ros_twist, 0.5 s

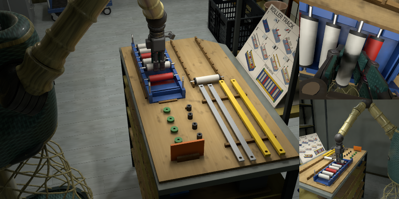R 666 -18 87, -1 0 -100, -27 -96 0, 30. Base. Camera 11 -1339 989, 33 73 -60, 89 -45 -5

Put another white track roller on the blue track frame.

twist: {linear: {x: 0.001, y: 0.000, z: -0.056}, angular: {x: 0.00, y: 0.00, z: 0.00}}
gripper: {position: 0.001}
cmd_vel: {linear: {x: 0.000, y: 0.000}, angular: {z: 0.000}}
